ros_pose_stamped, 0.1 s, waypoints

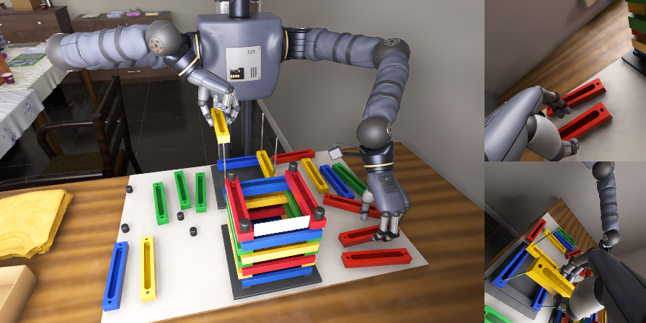R 445 -130 228, 22 1 -98, -1 100 1, 23, tips 15 27 124, 24 65 125, 6 65 125, -10 42 56, -22 42 51. L 708 188 51, 0 0 -100, -100 -4 0, 42, tips 15 -18 124, 23 -74 126, 7 -75 126, -10 -40 66, -21 -39 60. Base. Camera 1057 -193 564, -78 15 -61, 20 98 0
right_pose: {position: {x: 0.4447, y: -0.1300, z: 0.2284}, orientation: {x: -0.003, y: 0.994, z: 0.003, w: 0.108}}
right_gripper: {position: 0.0225}
right_thumb: {thumb_x: 0.0151, thumb_y: 0.0274, thumb_z: 0.1238}
right_index: {index_x: 0.0237, index_y: 0.0648, index_z: 0.1253}
right_middle: {middle_x: 0.0061, middle_y: 0.0650, middle_z: 0.1249}
right_ring: {ring_x: -0.0105, ring_y: 0.0420, ring_z: 0.0563}
right_little: {little_x: -0.0219, little_y: 0.0416, little_z: 0.0507}
left_pose: {position: {x: 0.7081, y: 0.1879, z: 0.0510}, orientation: {x: 0.723, y: -0.691, z: 0.003, w: 0.000}}
left_gripper: {position: 0.0417}
left_thumb: {thumb_x: 0.0145, thumb_y: -0.0181, thumb_z: 0.1244}
left_index: {index_x: 0.0233, index_y: -0.0745, index_z: 0.1258}
left_middle: {middle_x: 0.0066, middle_y: -0.0750, middle_z: 0.1257}
left_ring: {ring_x: -0.0097, ring_y: -0.0402, ring_z: 0.0662}
left_little: {little_x: -0.0214, little_y: -0.0394, little_z: 0.0597}
base: {forward: 0.0000, left: 0.0000, turn_left: 0.000}

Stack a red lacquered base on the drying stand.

right_pose: {position: {x: 0.4455, y: -0.1300, z: 0.2091}, orientation: {x: 0.000, y: 0.995, z: 0.003, w: 0.105}}
right_gripper: {position: 0.0078}
right_thumb: {thumb_x: 0.0178, thumb_y: 0.0502, thumb_z: 0.1164}
right_index: {index_x: 0.0219, index_y: 0.0521, index_z: 0.1214}
right_middle: {middle_x: 0.0056, middle_y: 0.0545, middle_z: 0.1210}
right_ring: {ring_x: -0.0097, ring_y: 0.0415, ring_z: 0.0567}
right_little: {little_x: -0.0212, little_y: 0.0408, little_z: 0.0510}
left_pose: {position: {x: 0.7083, y: 0.1871, z: 0.0323}, orientation: {x: 0.721, y: -0.693, z: 0.003, w: 0.001}}
left_gripper: {position: 0.0425}
left_thumb: {thumb_x: 0.0146, thumb_y: -0.0181, thumb_z: 0.1244}
left_index: {index_x: 0.0233, index_y: -0.0744, index_z: 0.1258}
left_middle: {middle_x: 0.0065, middle_y: -0.0759, middle_z: 0.1256}
left_ring: {ring_x: -0.0097, ring_y: -0.0401, ring_z: 0.0654}
left_little: {little_x: -0.0212, little_y: -0.0394, little_z: 0.0598}
base: {forward: -0.0002, left: 0.0000, turn_left: 0.001}
